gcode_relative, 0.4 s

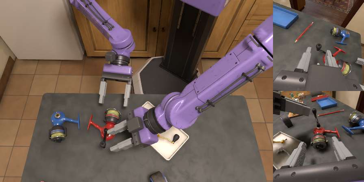R 560 42 56, 81 44 -39, 48 -88 0, 72. L 667 140 102, 64 -53 -56, -64 -77 0, 40. Camera 778 302 713, -39 -30 -87, -60 80 0

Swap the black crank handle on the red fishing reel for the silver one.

T1 G91 G1 X5.6 Y3.4 Z-6.2
T2 G91 G1 X4.2 Y-4.5 Z-4.6
